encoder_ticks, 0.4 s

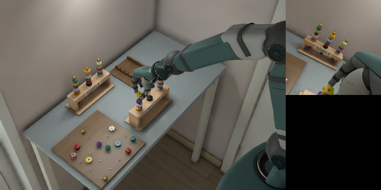R joints -11 13 122 7 16, 559 124 161, 1 17 -99, 100 -2 0, 11, tips 15 28 124, 15 63 126, 7 44 71. Torso joints 581. Base. Camera -91 673 1090, 51 -44 -74, -64 -76 2
1919,2196,3434,2126,2229,11,15,28,124,15,63,126,7,44,71,581,0,0,2048

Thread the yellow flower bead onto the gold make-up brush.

1906,2218,3419,2130,2060,7,15,31,124,15,60,125,7,44,71,581,0,0,2048
